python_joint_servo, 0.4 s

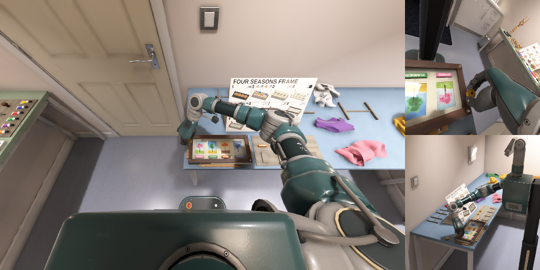R joints 58 17 -84 75 99 -77 -91, 427 64 852, 0 0 -100, -79 61 0, 16, tips 15 32 124, 23 62 125, 6 65 125, -10 43 56, -22 42 51. Torso joints 792. Base. Head 0 62. Camera 119 -2 1494, 47 0 -88, 0 -100 0
arm.servo_j([1.015, 0.298, -1.468, 1.314, 1.726, -1.342, -1.588])
arm.gripper.move(0.016)
arm.move_thumb(0.015, 0.032, 0.124)
arm.move_index(0.023, 0.062, 0.125)
arm.move_middle(0.006, 0.065, 0.125)
arm.move_ring(-0.010, 0.043, 0.056)
arm.move_little(-0.022, 0.042, 0.051)
torso.move(0.792)
base.move(0.000, 0.000, 0.000)
head.move(0.001, 1.081)

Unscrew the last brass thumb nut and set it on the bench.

arm.servo_j([0.961, 0.411, -1.403, 1.422, 1.585, -1.013, -1.062])
arm.gripper.move(0.001)
arm.move_thumb(0.015, 0.042, 0.121)
arm.move_index(0.023, 0.060, 0.124)
arm.move_middle(0.006, 0.057, 0.122)
